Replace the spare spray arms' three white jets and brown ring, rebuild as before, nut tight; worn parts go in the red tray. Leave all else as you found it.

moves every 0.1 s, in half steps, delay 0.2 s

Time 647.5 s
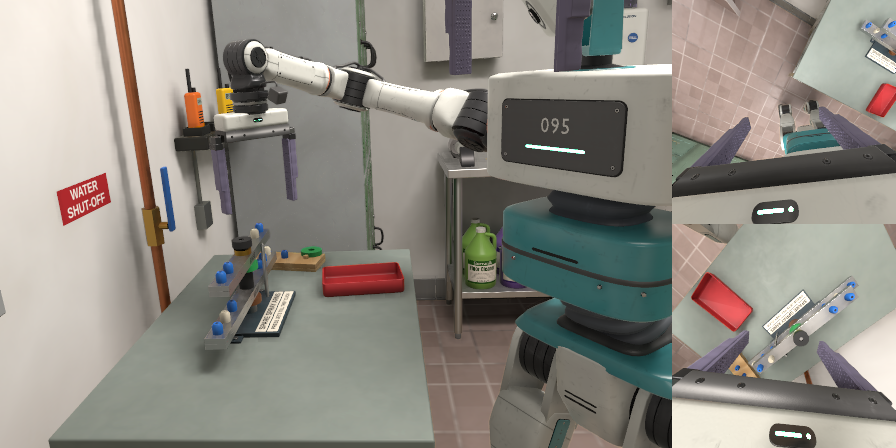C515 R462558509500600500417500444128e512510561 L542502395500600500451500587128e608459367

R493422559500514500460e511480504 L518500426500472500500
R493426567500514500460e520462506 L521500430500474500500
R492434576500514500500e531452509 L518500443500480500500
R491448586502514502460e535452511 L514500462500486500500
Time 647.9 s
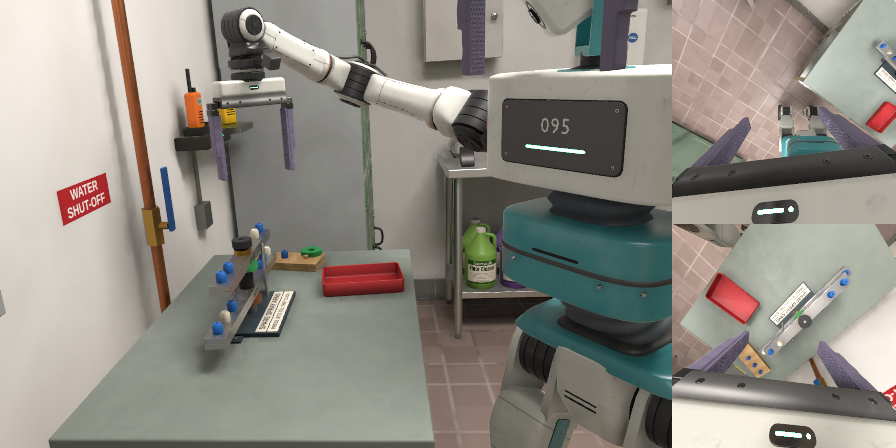C515 R460543518500600500413500450128e513506562 L545502381500600501437499577128e612463360

R490488590502514502460e529486518 L506500480
R489530587502514500461e518524527
R489568570502514500500e509558531
R492588549502512500500e509574531
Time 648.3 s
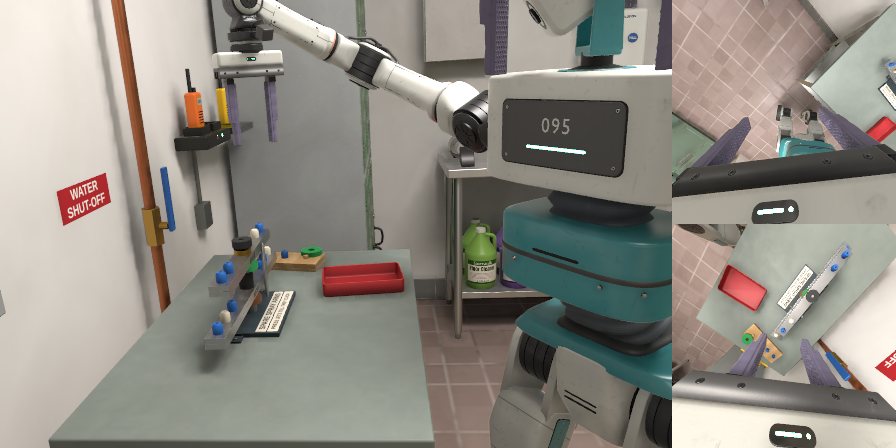C515 R459533536500600499408499460052e520499565 L548502372500600501428499570128e616465357

R495598534500514500500e508580527
R497602523500514502500e512572524
R498604519502514502500
R499604513500514500500
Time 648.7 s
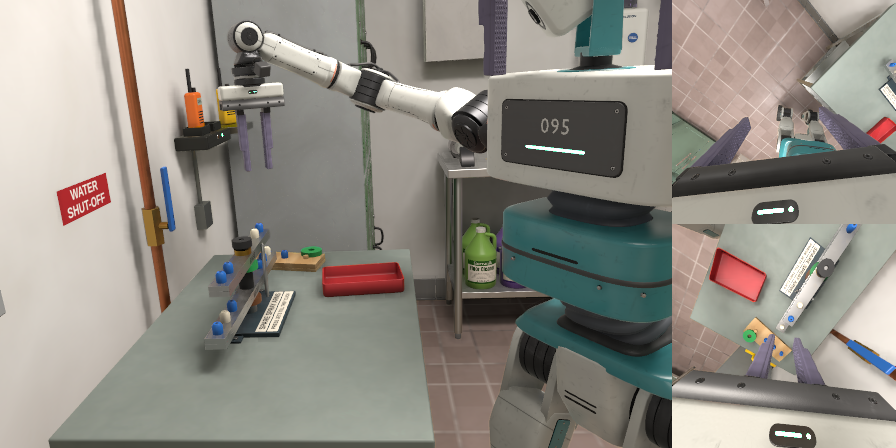C515 R457550548500600499405500470034e522514571 L548502372500600501428499570128e616465357

R500604508500514500500
R499604506500514500500
R498598502500512500500
R500588500498510502500
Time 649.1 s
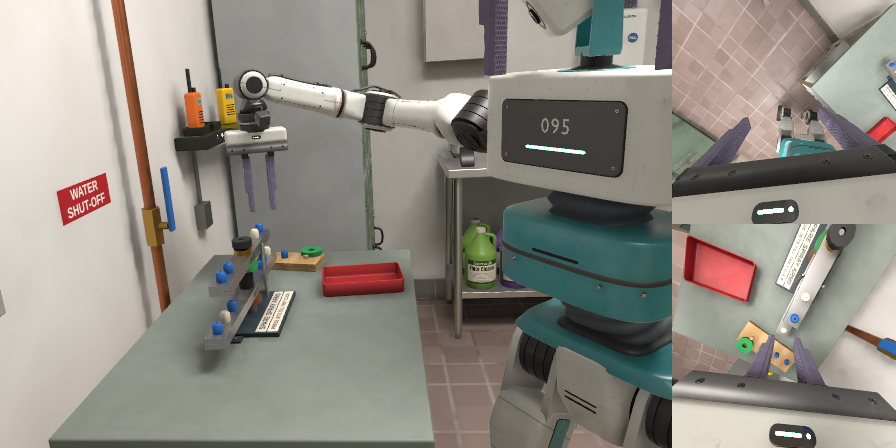C515 R457574551500600500402500480034e526524575 L548502372500600501428499570128e616464357

R500568500498506502500
R500548502
R500528500
R500512500
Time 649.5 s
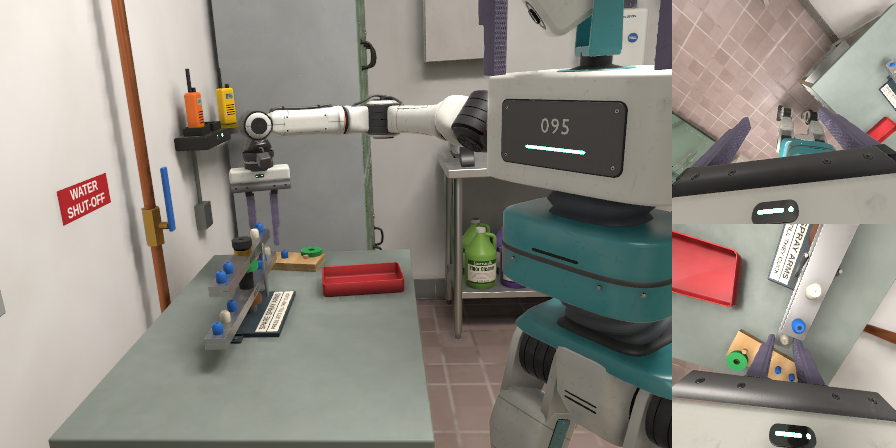C515 R457593552500600500401500488034e528528576 L548502372500600501428499570128e616464357

R500504500
hold
hold
R500498500500500500466
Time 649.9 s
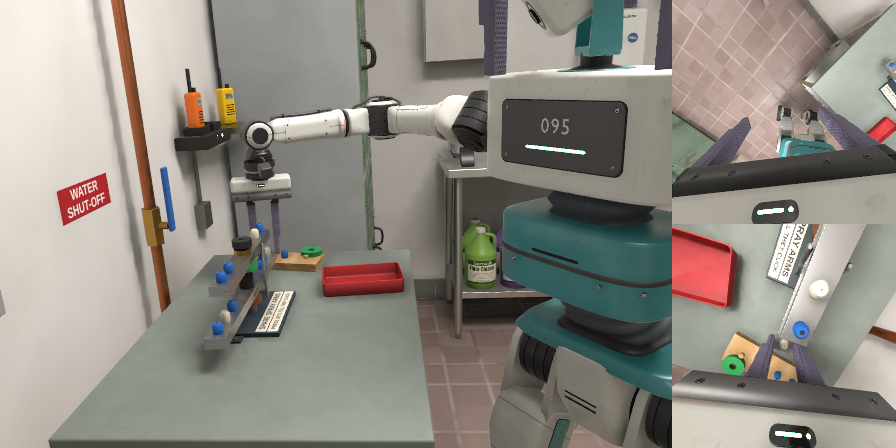C515 R457597552500600500401499488034e528528576 L548502372500600501428499570128e616464357

hold
hold
hold
hold
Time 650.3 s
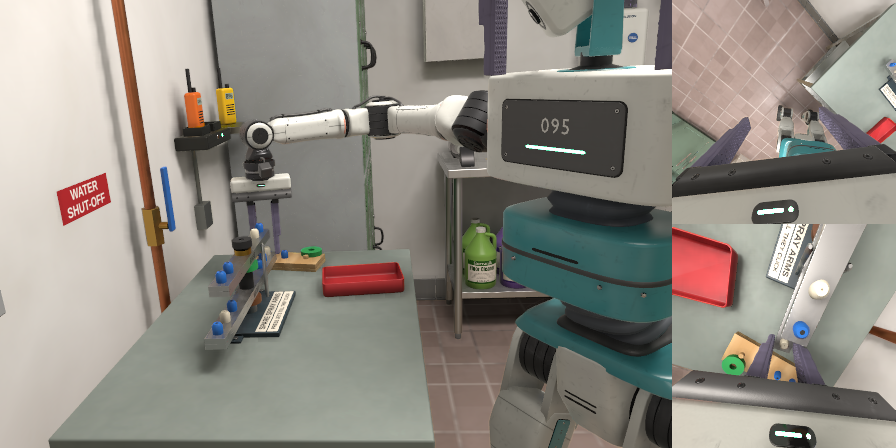C515 R457597552500600500401499488034e528528576 L548502372500600501428499570128e616464357

hold
hold
hold
R500490500
R500478500
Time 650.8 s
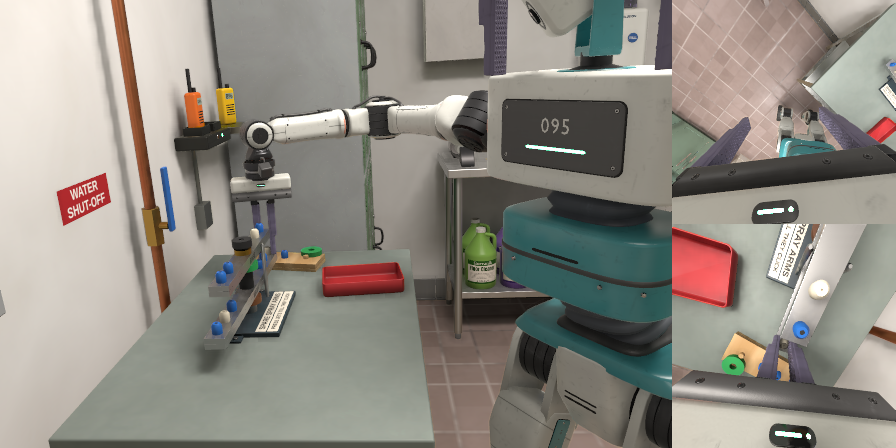C515 R457597552500600500401500488016e528528576 L548502372500600501428499570128e616464357

R500468500
R500460500
R498452498
R500450498
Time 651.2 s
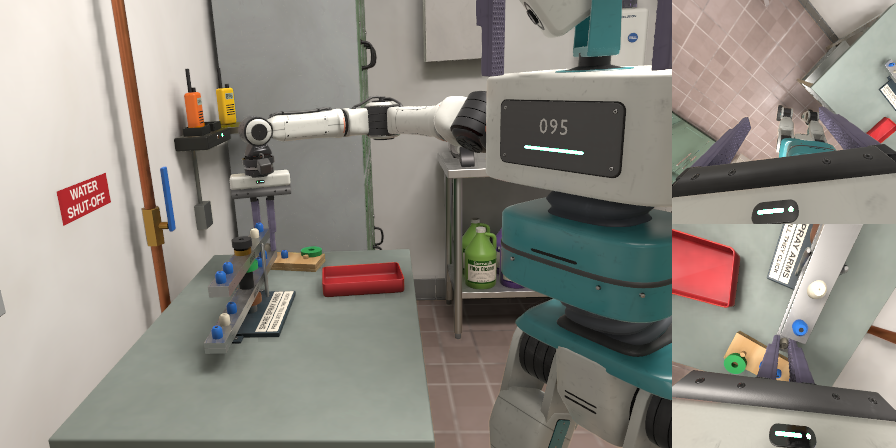C515 R457595552500600499401500488016e528528576 L547502372500600501428500570128e616465357

R500470500
R500478500
R500486500
hold
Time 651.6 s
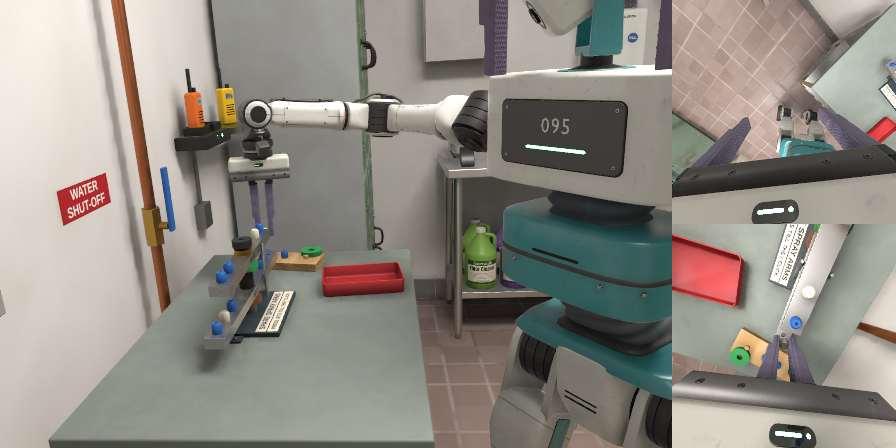C515 R456585552499600500401499488016e528527576 L548502372500600501428499570128e616464357

R500500500
hold
R502498500
R504482499500502500500
R510466498
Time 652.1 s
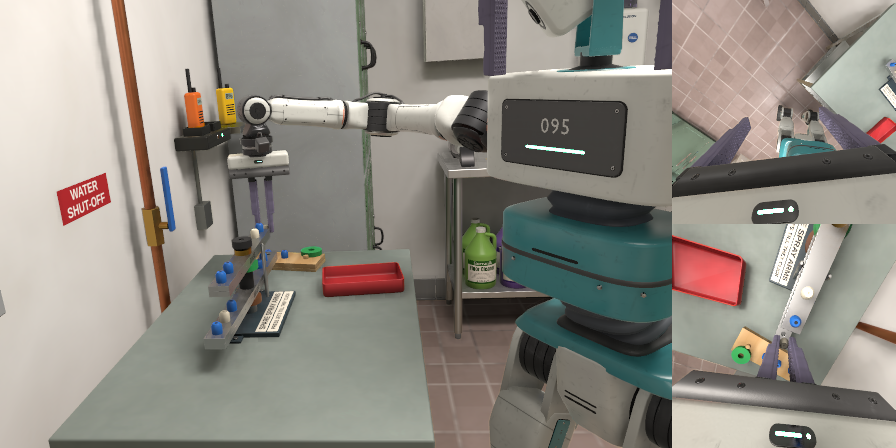C515 R457584552500600500401500488016e528527576 L548502372500600501428499570128e616464357

R536464488500502500500
R565472479500504500500
R585498475500504498500
R592528471500504498500e558544522
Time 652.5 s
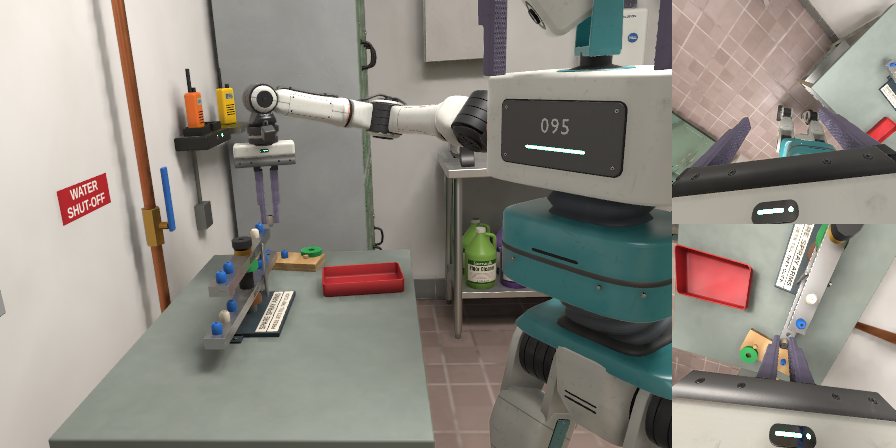C515 R462578550499600500401499490016e529528577 L548502372500600501428499570128e616464357

R592550471500504498500e566536522 L500500500
R588560474499504496500e568518522
R581568476499504496500e568510520
R571576478500504498500
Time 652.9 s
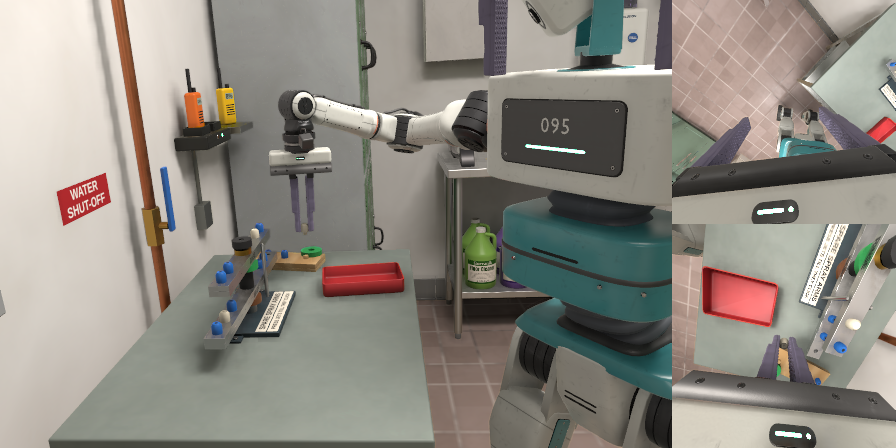C515 R482584544499600500400499493016e542538582 L548502372500600501428500570128e616464357

R554576484498504498500
R537572490498504500500
R517560494
R506542499500500500500e504504499
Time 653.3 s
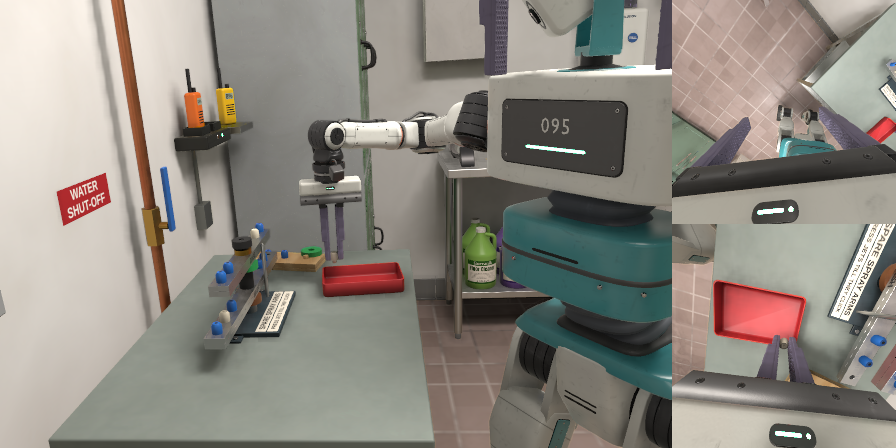C515 R496600540500600500400500496016e555540585 L548502372500600501428499570128e616464357

R500524500
R498512500
R500504500
hold
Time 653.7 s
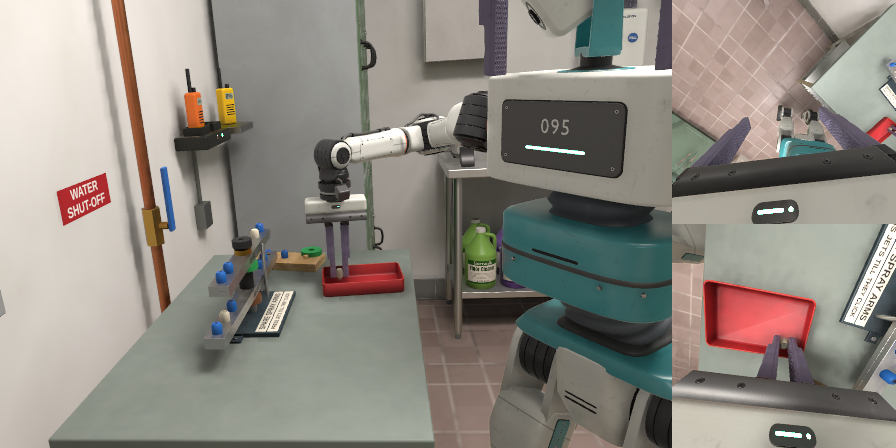C515 R497609540499600500400499496016e557540585 L548502372500600501428499570128e616465357

hold
R500500500500500500510
R500500500500500500509
hold
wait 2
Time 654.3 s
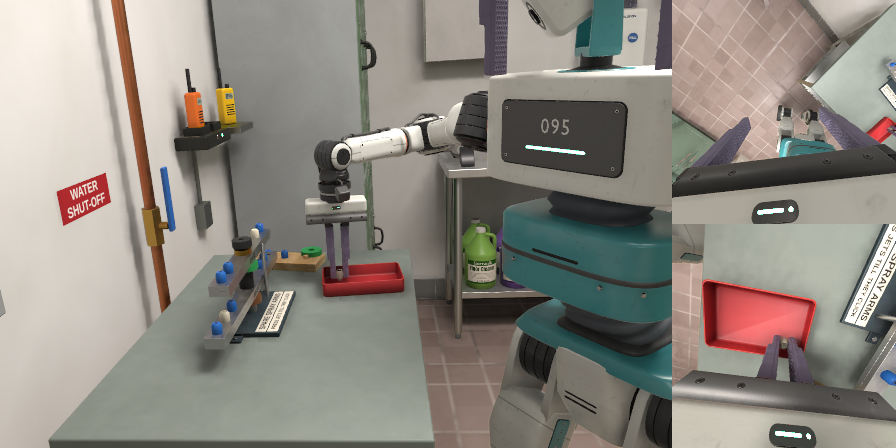C515 R497609540499600500400499496016e557540585 L548502372500600501428499570128e616465357

hold
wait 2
R500484500
R498462500
R489438496
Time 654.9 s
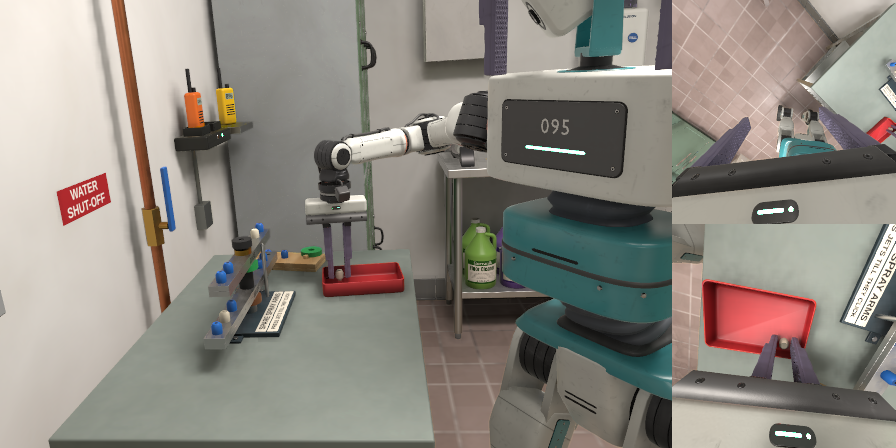C515 R497609540499600500400499496025e557540585 L548502372500600501428499570128e616465357

R478422493500498500500e466494495
R459420491500496498500e442486490
R440424487500496498509e425474486
R429430483500496500500
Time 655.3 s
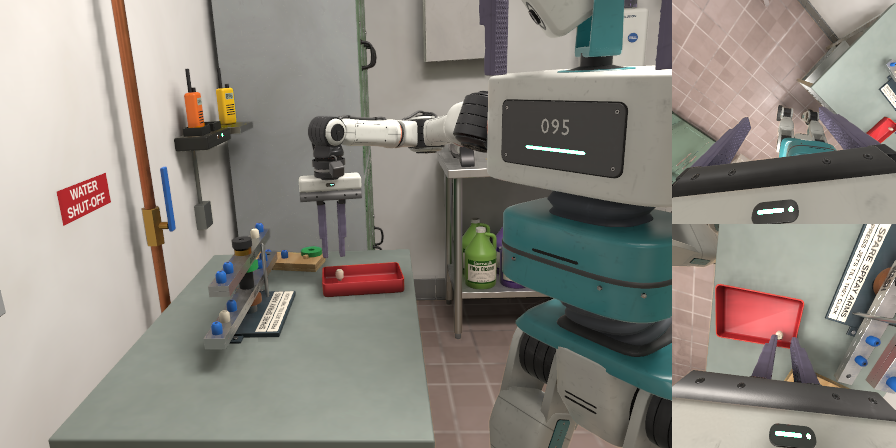C515 R493594539499600500400499495025e554539585 L548502372500600501428499570128e616465357

R424438480500496502500
R418446480502496500500
R414450480502496500500
R411460479500496502500
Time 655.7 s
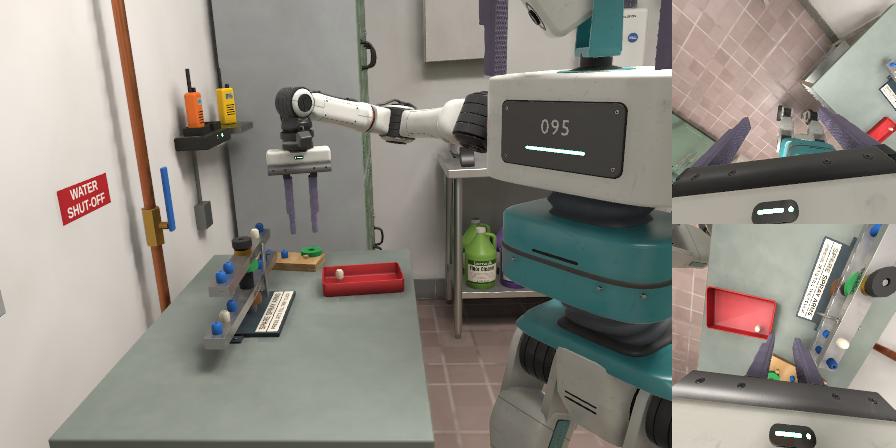C515 R477579535500600499400500492034e537532581 L548502372500600501428499570128e616465357

R413474478498496502500
R431500485500496502500
R455524490e477480479
R477536497e492494494
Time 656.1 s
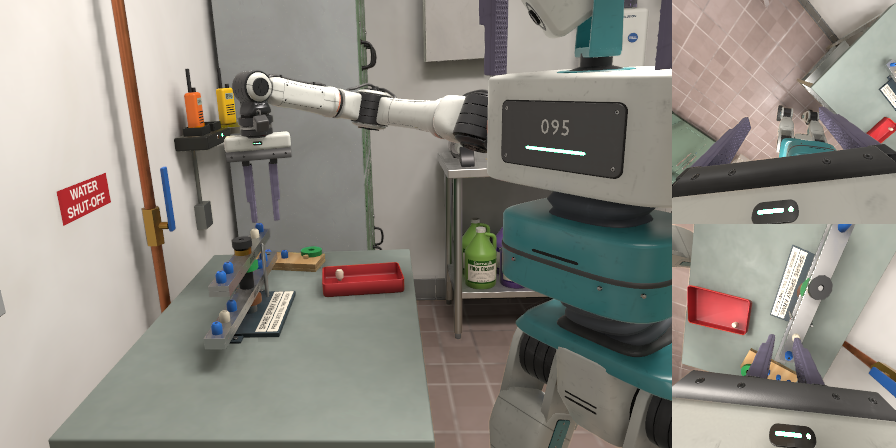C515 R459572530500600499401500489034e521522571 L548502372500600501428499570128e616465357

R494536499
R500528502
R500512500
R500504500
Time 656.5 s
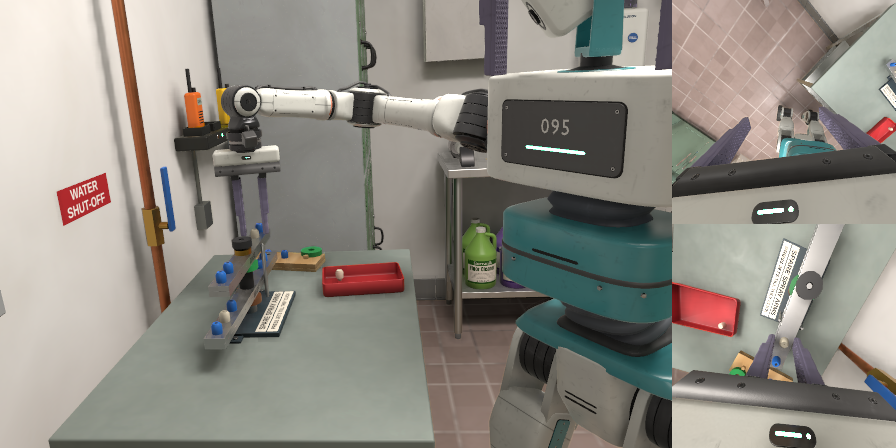C515 R454579529500600500401500489034e517520569 L548502372500600501428499570128e616465357

hold
hold
R500500500500500500466
hold
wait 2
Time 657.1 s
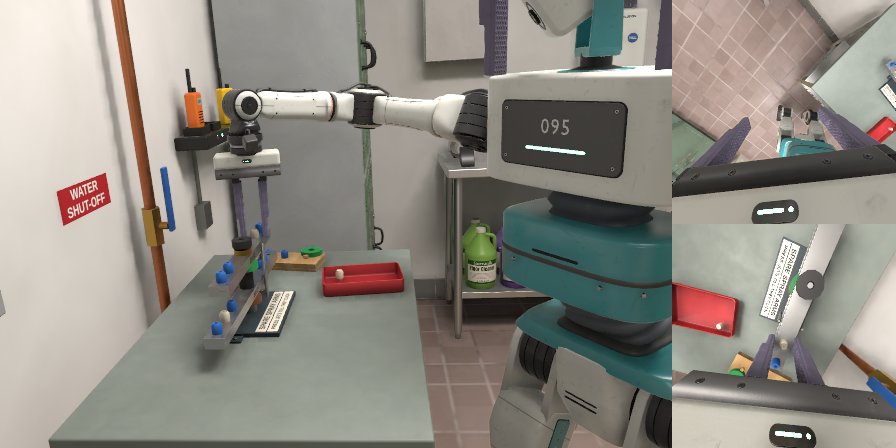C515 R454580529500600500401500489034e518521569 L548502372500600501428499570128e616465357

hold
hold
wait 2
R500488500
R500476500
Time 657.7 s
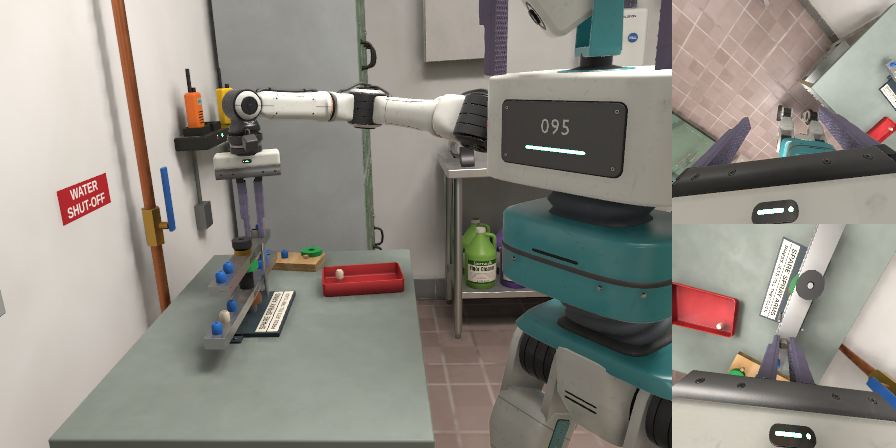C515 R454580529500600500401500489016e518521569 L548502372500600501428499570128e616465357

R500466500
R500454500
R500446500
R502462500
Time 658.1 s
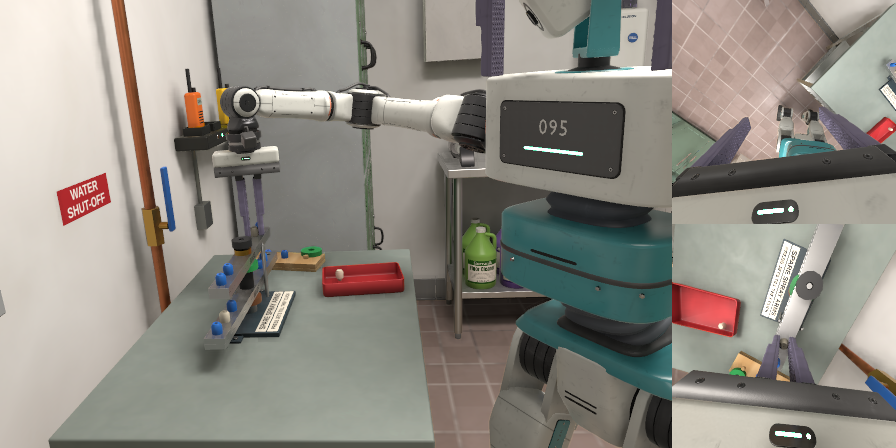C515 R454577529500600500401500489016e518520569 L547502372500600501428500570128e616465357

R498472500
R500476500
R502484500
hold
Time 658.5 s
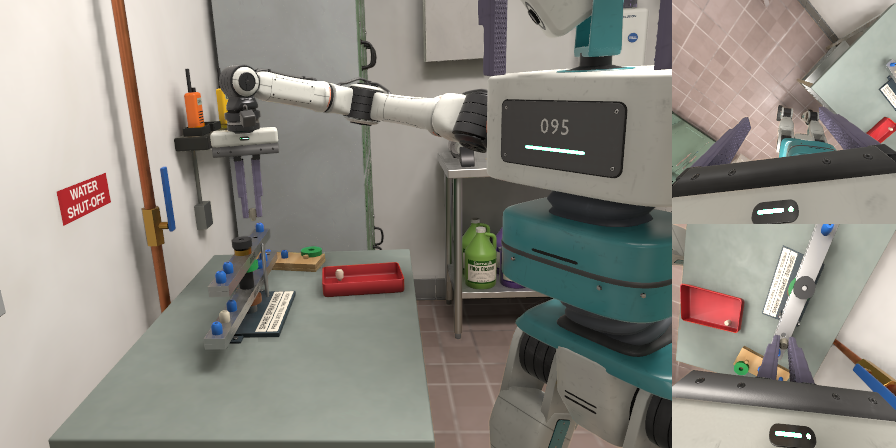C515 R454568529500600500401500489016e517518568 L548502372500600501428499570128e616465357

hold
hold
R516500500
R536502498
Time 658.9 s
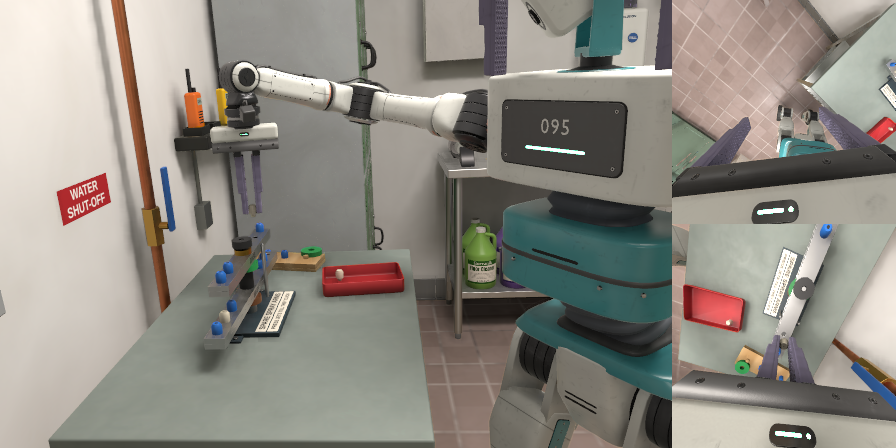C515 R454567529500600500401500489016e517518567 L548502372500600501428499570128e616465357

R560518495498502500500
R583536494498504498500
R591550494500506498500
R590558492
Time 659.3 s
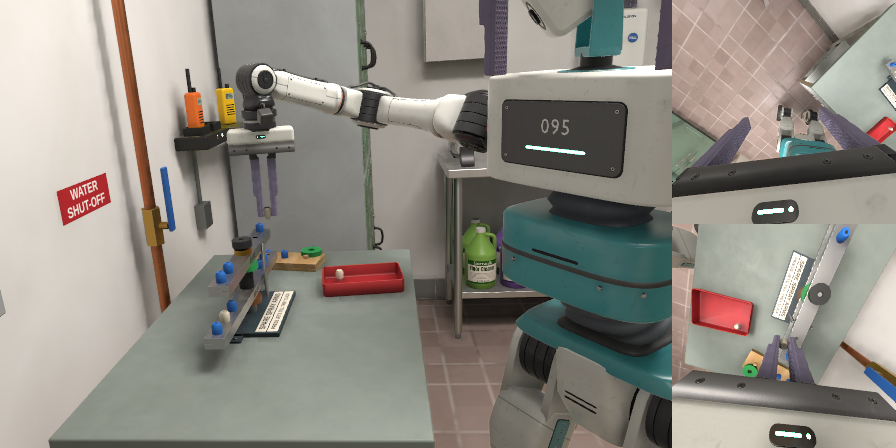C515 R464570528499600500401499489016e521521571 L548502372500600501428499570128e616465357

R586564491500504498500
R582570492500504498500e557540524
R575578496500504498500e553536519
R562582494498504498500
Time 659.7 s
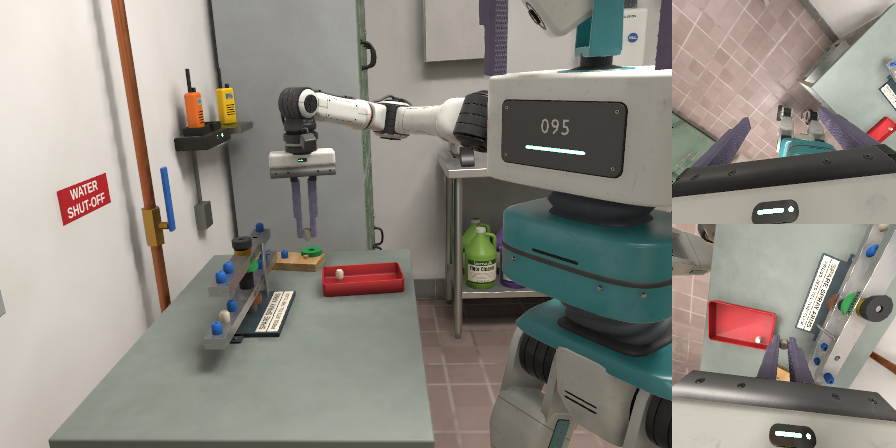C515 R484583527499600501400499493016e534529579 L548502372500600501428499570128e616465357

R546582496498504498500
R526576498
R512560499500502500500
R504542499
